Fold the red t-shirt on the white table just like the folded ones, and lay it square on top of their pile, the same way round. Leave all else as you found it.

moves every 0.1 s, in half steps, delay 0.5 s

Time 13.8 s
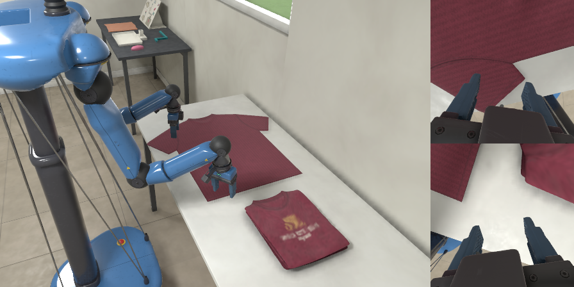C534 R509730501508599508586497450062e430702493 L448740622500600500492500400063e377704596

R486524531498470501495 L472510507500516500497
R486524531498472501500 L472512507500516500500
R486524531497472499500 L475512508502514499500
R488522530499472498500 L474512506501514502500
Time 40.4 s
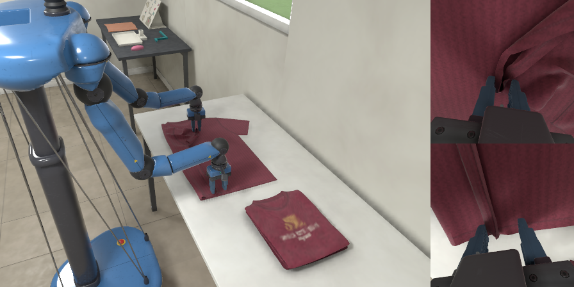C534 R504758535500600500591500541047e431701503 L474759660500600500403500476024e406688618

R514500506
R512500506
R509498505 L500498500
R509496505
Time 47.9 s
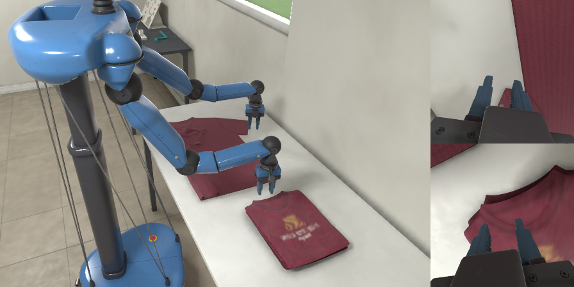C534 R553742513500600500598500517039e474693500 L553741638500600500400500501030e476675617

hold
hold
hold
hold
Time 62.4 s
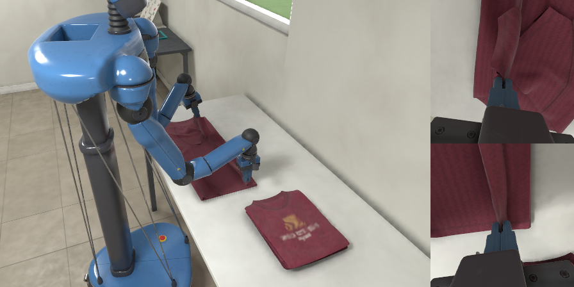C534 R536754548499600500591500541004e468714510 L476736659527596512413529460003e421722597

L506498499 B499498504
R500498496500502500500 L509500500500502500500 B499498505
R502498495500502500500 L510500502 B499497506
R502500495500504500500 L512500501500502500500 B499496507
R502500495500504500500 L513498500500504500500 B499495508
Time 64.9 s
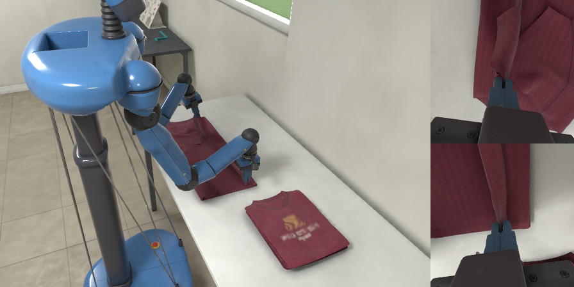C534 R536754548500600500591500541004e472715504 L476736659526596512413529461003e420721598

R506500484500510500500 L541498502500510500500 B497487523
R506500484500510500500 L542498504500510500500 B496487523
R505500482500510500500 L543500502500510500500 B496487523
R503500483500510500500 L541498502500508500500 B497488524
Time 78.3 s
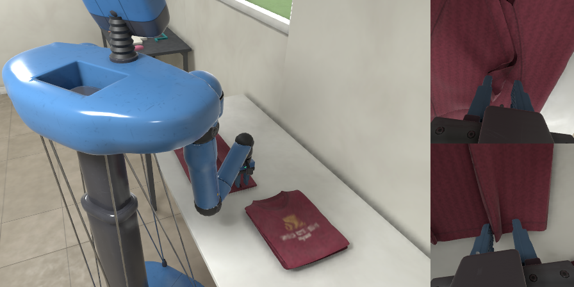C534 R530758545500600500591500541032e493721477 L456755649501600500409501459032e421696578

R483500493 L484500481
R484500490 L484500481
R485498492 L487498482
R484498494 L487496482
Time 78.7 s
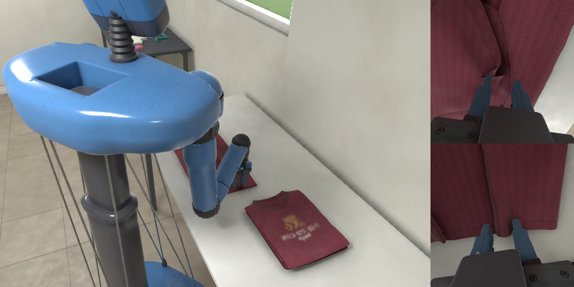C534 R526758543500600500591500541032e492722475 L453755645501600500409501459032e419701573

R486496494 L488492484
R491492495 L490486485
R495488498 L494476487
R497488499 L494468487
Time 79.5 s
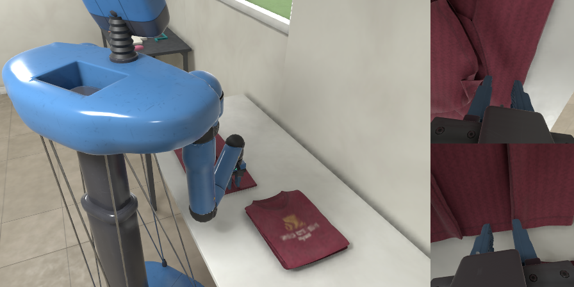C534 R520757541500600500591500541032e489722471 L447753638501600500409501459032e414707566

hold
hold
L519498511500506500490
L537498522500512500483
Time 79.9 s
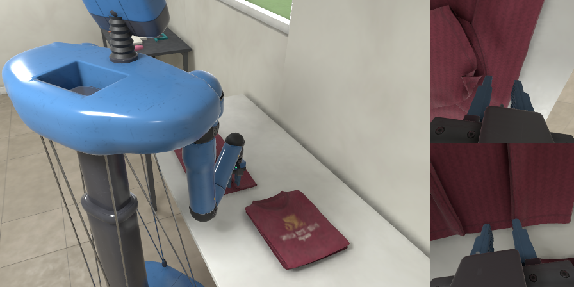C534 R520755541500600500591500541032e489722471 L447748636501600500409501459032e414708565

L545498529500516500500
L546500531500516500482
L546504531500518500500
L544510532500518500500
L540520532502518499500
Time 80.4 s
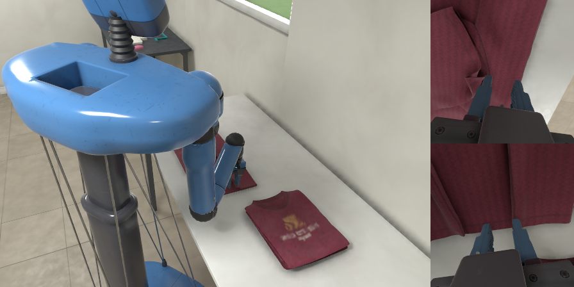C534 R520755541500600500591500541032e489722471 L449748638501600500408501462032e415707566

L533530526502518499500
L516530515
L501524506
L487516502
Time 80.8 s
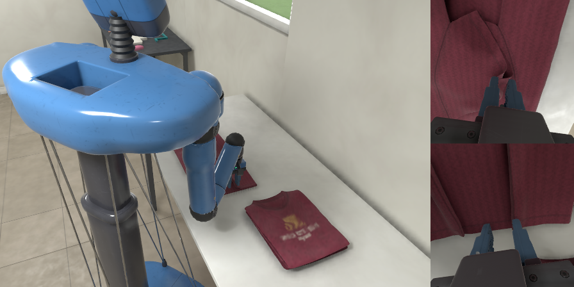C534 R520755541500600500591500541032e489722471 L460749644500600499403500474014e421700573

L479506499
L471502496
L467502496500502500500
L465500497
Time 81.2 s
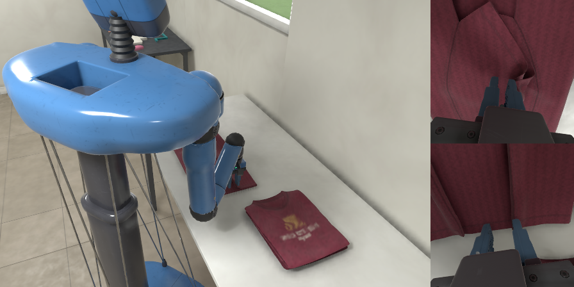C534 R520755541500600500591500541032e489722471 L465755649500600500401500484014e426692579

L464500495
L465500497
L465502497
L468500498
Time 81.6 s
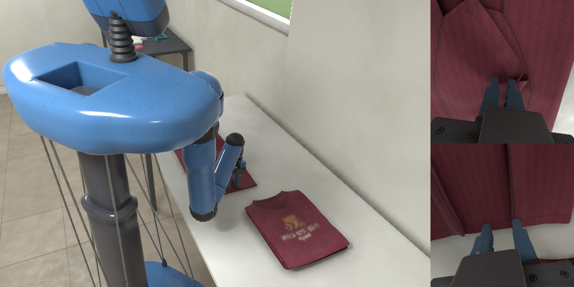C534 R520755541500600500591500541032e489722471 L460757649500600500401500484014e424695578

L470500497
L472498498
L476498496
L480494496
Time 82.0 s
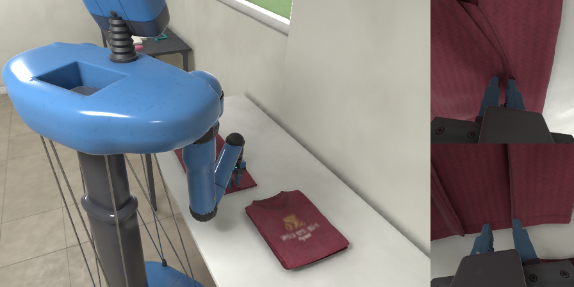C534 R520755541500600500591500541032e489722471 L452757648500600500401500484014e419699576

L483490497
L487486495
L490484494
L494488496
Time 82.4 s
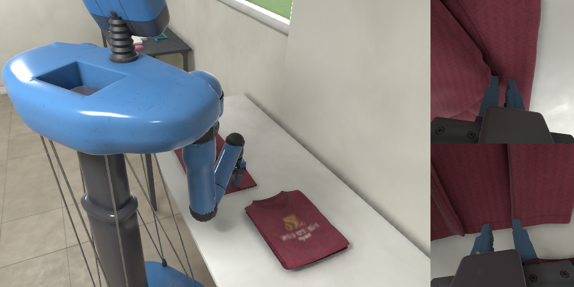C534 R520755541500600500591500541032e489722471 L446757648500600500401500484014e416701574

hold
hold
hold
R500496500 L500496500
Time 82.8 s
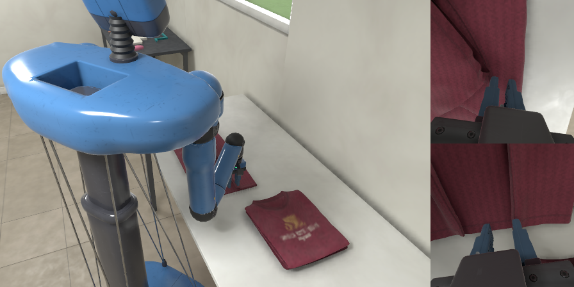C534 R520755541500600500591500541032e489722471 L443755647500600500401500484014e414703572

R500484500e499486498 L500484500e500486500
R500468500e499468498 L500468500e500468500
R500456500e499458498 L500456500e500458500
R499448498e500458500 L501448497e500458500
R499448498e500458500 L502448499e500458500
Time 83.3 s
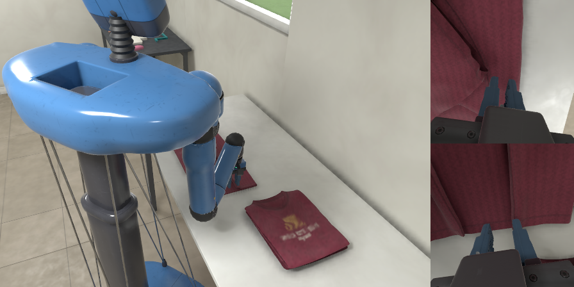C534 R520755541500600500591500541032e489722471 L442754646500600500401500484014e413703572

R500454500e500456500 L500454500e500456500
R500458500e500456500 L500458500e500456500
R500456500e499458498 L500458500e500458500
R500454500e499458498 L500456500e500458500
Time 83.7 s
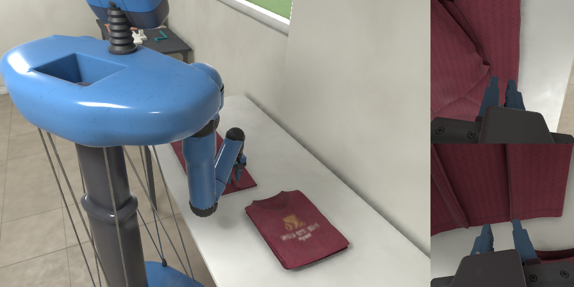C534 R520747541500600500591500541032e489716471 L442746647500600500401500484014e414697572

R499458498e499458498 L499458498e500458500
R499468498e498460496 L499466498e499460498
R500482500e498472496 L500482500e499472498
hold
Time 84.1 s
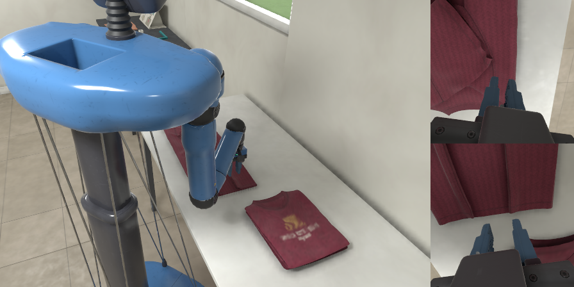C534 R520737541500600500591500541032e490707472 L442736646500600500401500484014e414688572

R500500500
hold
hold
R503498501502502499500 L500498496500498500500
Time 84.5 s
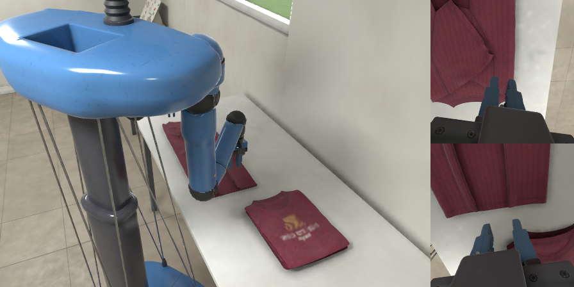C534 R520729540500600500591500541032e489697471 L442727646500600500401500484014e414678572

R508500503502506499500 L505500478500492500500
R516502506500512500500 L511502459500484500503
R520504508500516500500 L515504448500480500500
R522504509500518500503 L518504445500478500504
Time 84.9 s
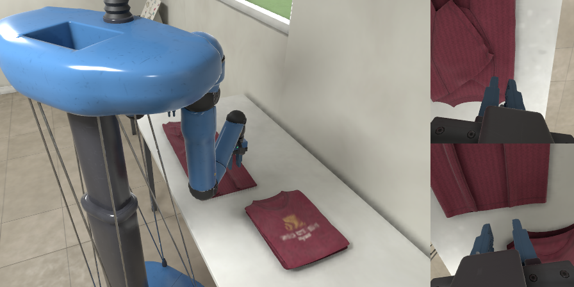C534 R520729541500600500591500541032e489696471 L442728647500600500401500484014e414677572

R523504511500520500500 L520506439500478500500
R524506513500520500500 L519506438500476500500
R524506513500520500500 L520508435500474500500
R524506513500522500504 L521508432498474501504
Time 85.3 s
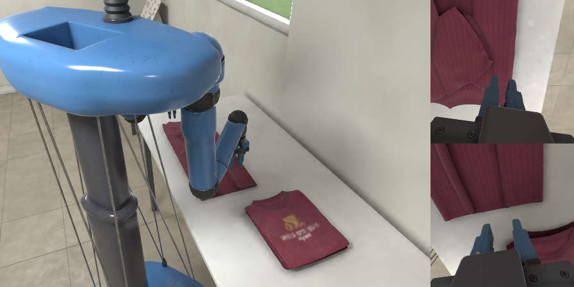C534 R522729542501600500594499535032e490696472 L444728641500600500403500476014e413679569

R525506510500524500500 L521508432498472501500
R525508510500524500505 L522508431500470500500
R523508511500524500500 L523510427500470500500
R523508511502524499500 L524510426497470499504
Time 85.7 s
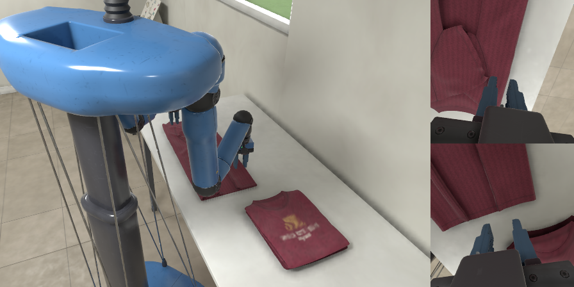C534 R528731544500600500598500521032e492695475 L448729627500600501409501459018e413685558

R520508510502526499500 L524510426497470499500
R518510509500526500500 L524510426500468500500
R517512507500526500500 L524512426500468500500
R514510506500526500503 L525512428500468500504
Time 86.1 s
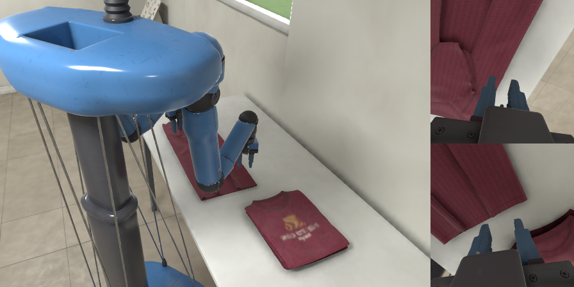C534 R533733547500600500600500503037e494695479 L453731612500600501420500440022e411690548

R512510506500528500500 L525512428498466501500
R509512505500528500500 L525512428497466499500
R506512504500528500500 L526512430499468498500
R504512503500528500500 L526514430500470500504
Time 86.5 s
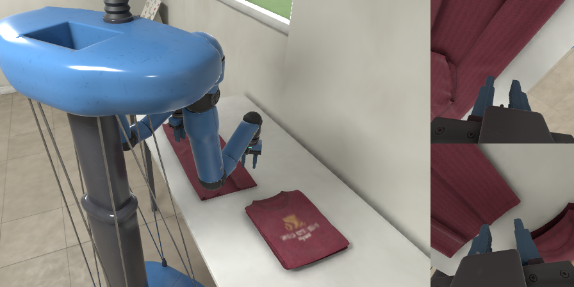C534 R537735549500600500599500484037e497694482 L458733596500600501436500423026e408693537

R504512503501528497500 L525514432500472500500
R504512503501526497500 L523514433499472498500
R501512502500526500500 L524514435499472498500
R501512502500528500503 L524514435498472501504
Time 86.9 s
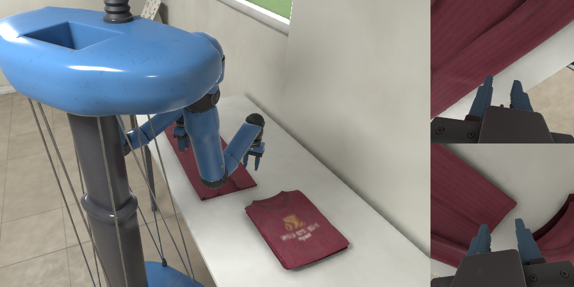C534 R540738550500600500593500463040e498694483 L464736580500600500458500409030e405695530

R503514501500528500500 L523516438498472501500
R503514501500526500500 L524516440499472498500
R501514502500524500500 L524514444499474498500
R501512502500524500500 L522514445498476501503
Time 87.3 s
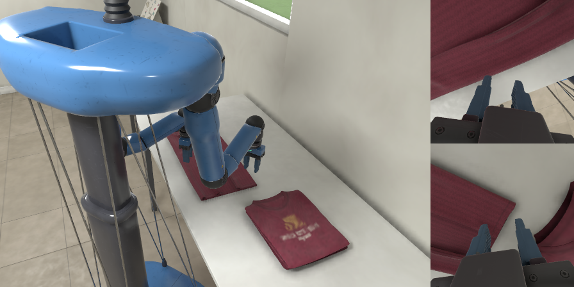C534 R541741551501600500583499445040e498694484 L469739565500600501479501402034e402695525

R501512502500524500500 L521514448498476501500
R503514501500524500500 L520514450499476498500
R502514499500522500500 L518514454499478498500
R500512500500520500500 L517514456500478500500
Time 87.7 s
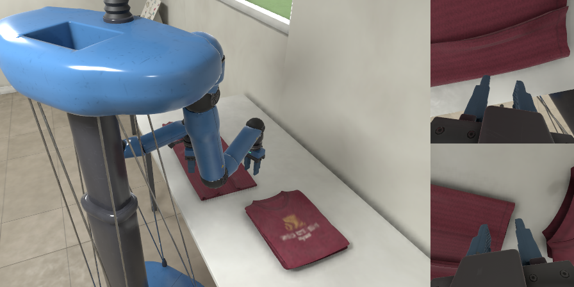C534 R541744551501600500570499429043e498693484 L475743551500600501500501400038e401696523

R500510500502520499500 L518512460500480500500
R500510500502520499500 L518512463499482498503
R500510500500518500500 L515512466499482498500
R500510500500514500500 L512510470498484501500
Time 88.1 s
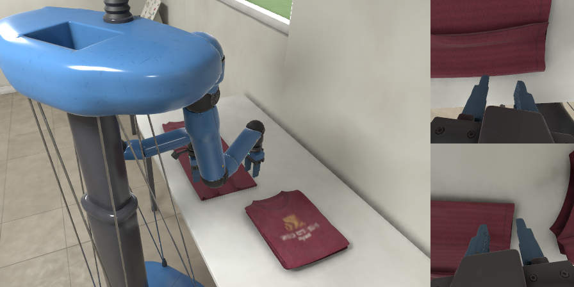C534 R541747551501600499556499417043e498693484 L479746540500600500518500402041e402696522

R500506500500508500500 L507506481
L504502494500498500500
hold
hold
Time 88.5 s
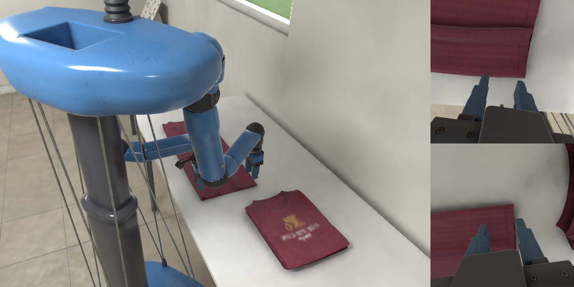C534 R542749551501600500542500409043e498693484 L483749531500600500533500405041e404695521

hold
hold
R497516504 L499516503
R496534506 L501534506
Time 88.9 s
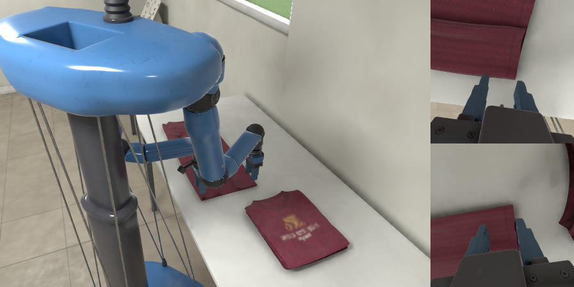C534 R542751551501600500538499407043e498693484 L485751528499600500538500407042e405695521

R496538506 L503538507
R498532505 L503532505
R500526504 L502526504
R499520503 L499520503
R498514501 L500514500
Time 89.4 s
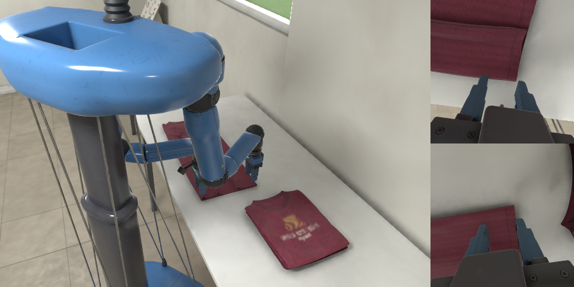C534 R541753552501600500538499407043e498693484 L484753529499600500538500407044e405695521

R499510498 L500512500
R500508500 L500508500
R499508498 L500508500
hold
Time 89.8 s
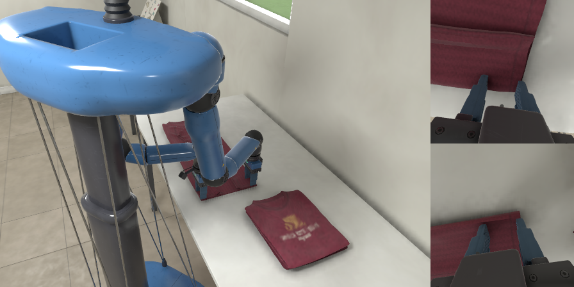C534 R541760553501600500538499407043e499693485 L485760530499600500538500407044e406695521

hold
hold
R500506500499500503496 L498506501500500500496
hold
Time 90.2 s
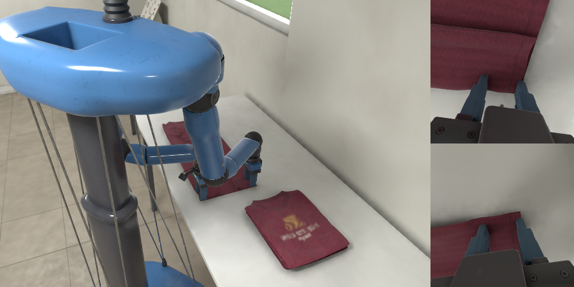C534 R541761553501600500538500407043e499693486 L485761530500600500538500407044e406695521

hold
R500506500500500500500
hold
hold
R500506500500500500495 L498506501498500501494
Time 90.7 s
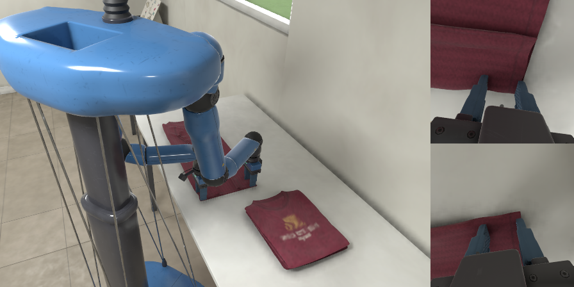C534 R541761553501600500538500407043e499693486 L485761530500600500538500407044e406695521

R498506501 L497506504
R496506502500500500494 L495506504501500502495
R497506504 L496506506
R497506504498500501495 L496506506500500500494
R497506504 L496506506
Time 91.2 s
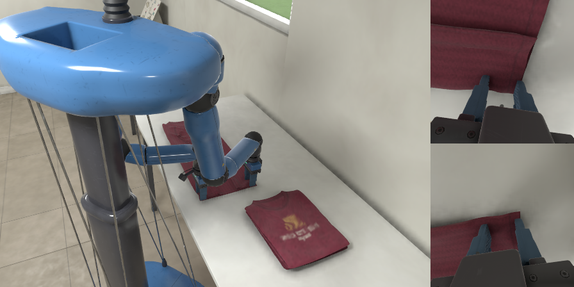C534 R541761553501600500538500407039e499693486 L485761530500600500538500407040e406695521

R497506504501500502495 L495506504498500501495
R498506505 L496506506
R498506505500500500494 L496506506501500502495
R498506505 L495506504
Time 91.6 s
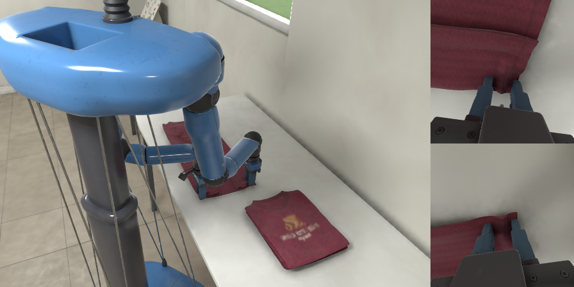C534 R540761554501600500538500407029e499693486 L485761530500600500538500407029e406695521

R497506504500500500495 L495506504501500502495
R495506504 L495506507
R497506504499500503495 L496506506498500501495
R498506505499500503495 L496506506498498501495
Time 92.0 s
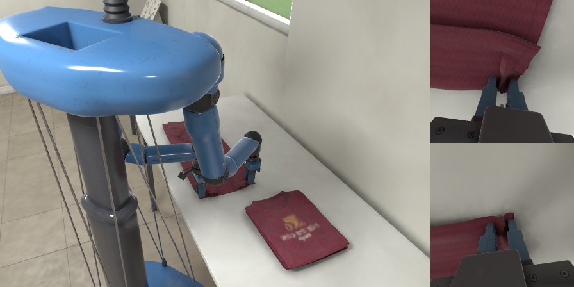C534 R540761555501600500538500407020e499693487 L485761531501600500538499407019e406695522

R498506505 L495506504
L495506504
hold
R498506501
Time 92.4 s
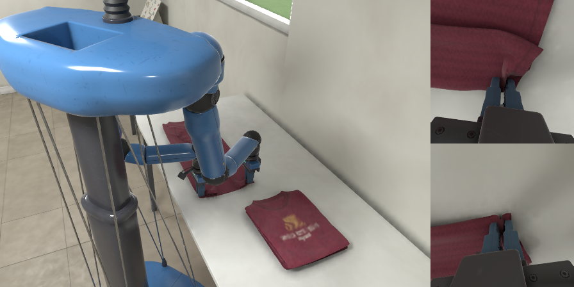C534 R540761556501600500538500408010e499693487 L484761532500600501538500407010e405695522

hold
hold
R498496501 L497496504
R498484501 L497484504
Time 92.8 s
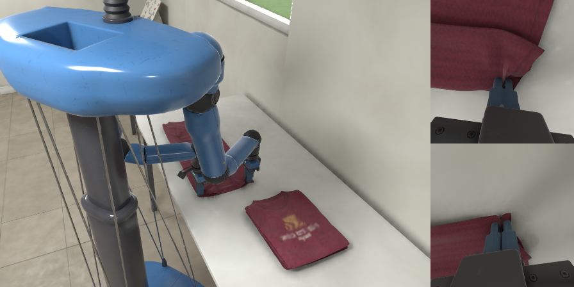C534 R539761556500600500538500408006e500692488 L484761533500600500538500408003e405695522

R499472503500500500490 L497472504
R498462505 L497462504
R497458504502500499500 L497458504
R498456505 L498456505502500499500
R496454506503502501500 L498454505503502496500
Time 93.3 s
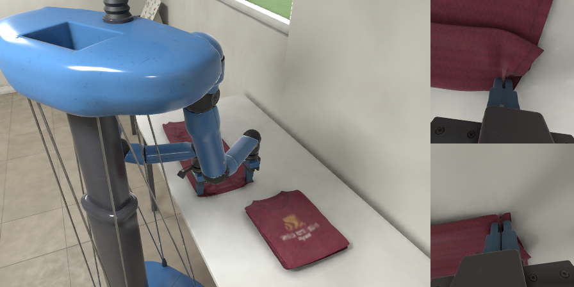C534 R539760557500600500538500408006e500692488 L483761534500600500538500408003e405695522

R498452510505502502500 L499454507
R496454511507500501500 L497454508501500497500
R498456510505500502500 L497456508503500496500
R497460508504500500500 L497460508503500496500
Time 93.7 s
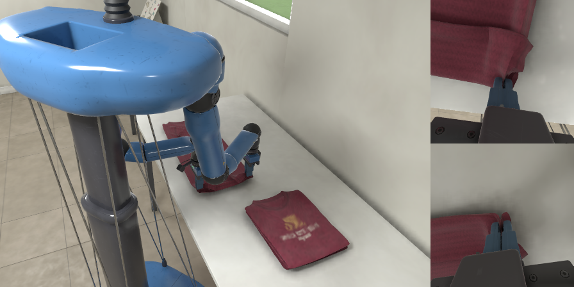C534 R539752558501600501538500408005e499693488 L483752534500600500539500408003e404695522

R497464508504500500500 L499466507
R497480504 L497480504
hold
L500500500500500500500
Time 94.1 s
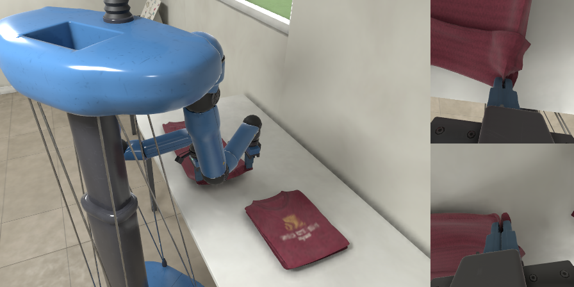C534 R538742560500600505538504407005e499692487 L483742536503600501538500407003e403695522

hold
hold
hold
hold
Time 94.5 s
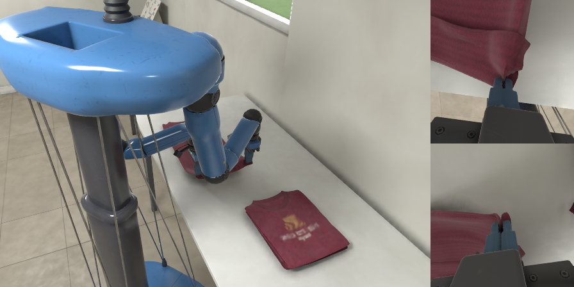C534 R537736561500600507538507408005e499692488 L482736537504600502538500408003e403695522

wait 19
R497482504504500500500 L500484504505500496500
R497466508509500500500 L500466509507500492500
R496456511511500499500 L498456510511500490500
R495452513511500499500 L497452512513500489500
R494448516513500500500 L498448514512500488500
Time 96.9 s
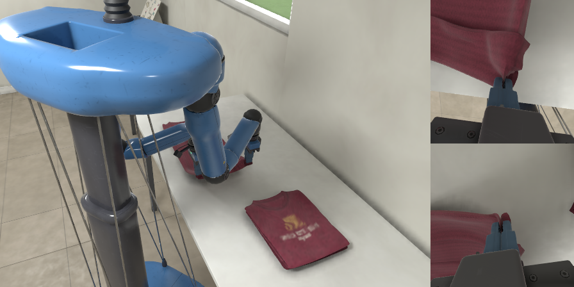C534 R538736561499600507538507408005e499692488 L482736537504600502538500408003e403695522

R494448516513500500500 L499448516514500487500
R494446516515500499500 L497448517516500488500
R493446519515500499500 L497446517516500488500
R494446520514500498500 L498444519514498487500
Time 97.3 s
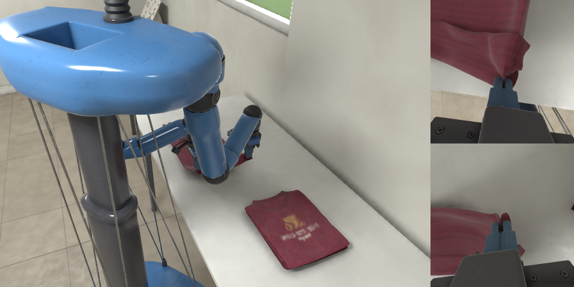C534 R537729563500599513538512408005e499692488 L482729539510599509538504408003e401696521

R494446520514500498500 L496446520514498487500
R494450520514500498500 L495450522514500489500
R494452520513500496500 L497452521514500489500
R494456520512500497500 L496454520514500489500
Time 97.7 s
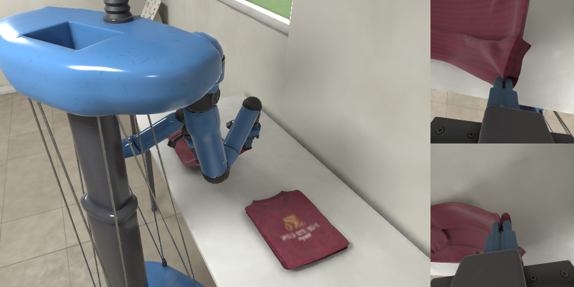C534 R536717566500597524538522410005e500692488 L482717543520596519539510408003e399696521

R493460519512500497500 L495460518513500489500
R494464516512500497500 L496466515511500490500
R495470513510502497500 L496470515510500493500
R497484508 L498482510
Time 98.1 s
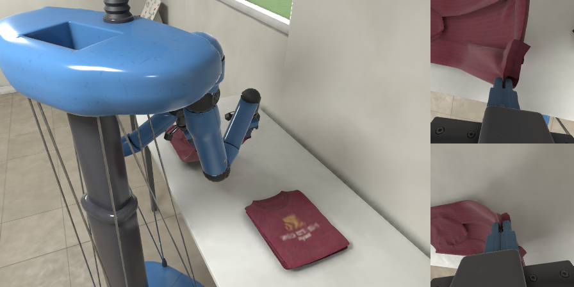C534 R534706571502594534538531413005e500692490 L481706548529591529540516410003e398696521

R499494503
hold
hold
L499498498501500497500
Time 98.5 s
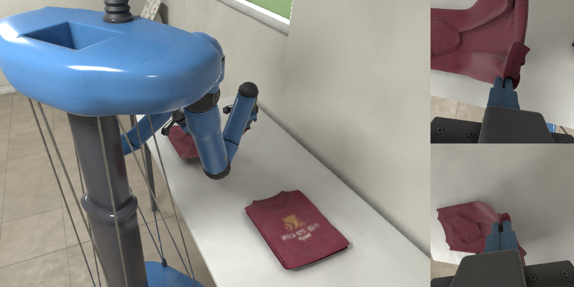C534 R533697575505591542539537415005e501691492 L480697551536586537542520412003e397696520

L499498498
L499500498500500500500
R500500500
R500508500e500510500 L500508500e503510501
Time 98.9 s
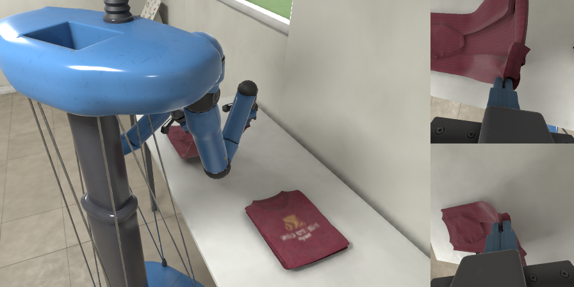C534 R533696576505590543538538416005e501691493 L480696552536585538542522412003e397696520

R500524500e500526500 L500524500e503526501
R500538500e500538500 L500538500e500538500
R500542500e499542498 L500542500e500542500
R500538500e500542500 L500538500e503542501
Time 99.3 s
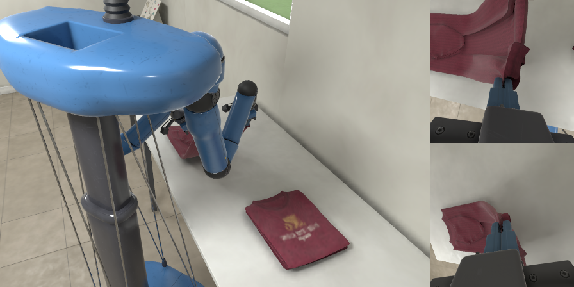C534 R533696575505590543538538416005e501691493 L480696552537585538542521412003e396696520

R500526500e501532502 L500528500e503532501
R500510500
hold
hold
